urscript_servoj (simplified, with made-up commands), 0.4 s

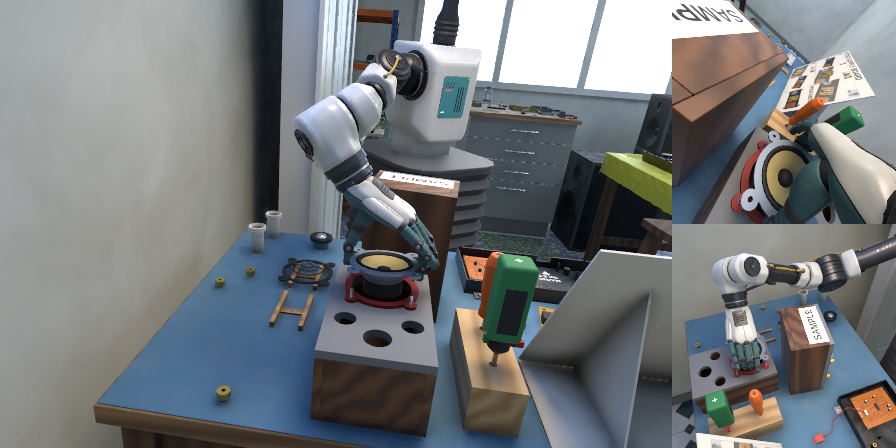R joints 50 46 67 69 -99 -58, 535 -490 150, 3 -1 -100, 63 77 1, 96, tips 9 -9 121, 21 120 115, 4 98 126, -12 100 122, -29 118 91. Torso joints 308. Base. Camera 1054 -869 456, -82 45 -36, 46 89 7
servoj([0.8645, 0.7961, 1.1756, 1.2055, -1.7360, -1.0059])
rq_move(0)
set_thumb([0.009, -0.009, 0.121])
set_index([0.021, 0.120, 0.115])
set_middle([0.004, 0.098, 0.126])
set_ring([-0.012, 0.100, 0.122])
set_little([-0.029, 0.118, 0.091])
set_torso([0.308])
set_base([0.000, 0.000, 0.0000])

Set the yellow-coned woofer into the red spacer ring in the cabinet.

servoj([0.7588, 0.8274, 1.2776, 1.2381, -1.6364, -1.0068])
rq_move(19)
set_thumb([0.007, 0.002, 0.122])
set_middle([0.004, 0.091, 0.126])
set_ring([-0.011, 0.091, 0.123])
set_little([-0.028, 0.119, 0.091])
set_base([0.000, 0.000, 0.0005])
